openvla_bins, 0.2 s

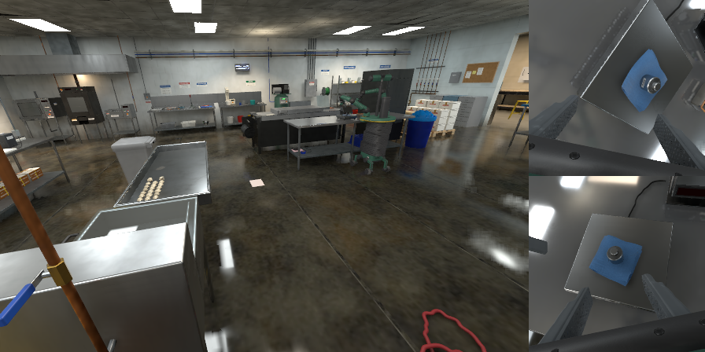R 1731 -1369 4231, -33 60 73, 77 -28 57, 71. L 1523 -1300 4236, 42 65 63, 64 -70 30, 106. Base. Camera 759, -4 -92 -39

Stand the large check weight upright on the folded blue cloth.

done
